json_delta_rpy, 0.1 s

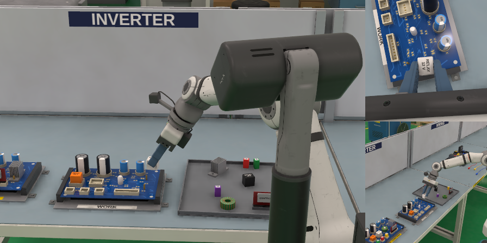R 608 356 895, 12 51 -85, 97 -23 0, 23. Camera -789 309 1578, 92 -2 -38, -2 -100 0

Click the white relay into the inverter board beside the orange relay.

{"arm": {"position": {"x": -0.6, "y": 23.0, "z": -0.2}, "rotation": {"roll": 0.1, "pitch": -0.1, "yaw": 1.7}, "grip": 0.00}}
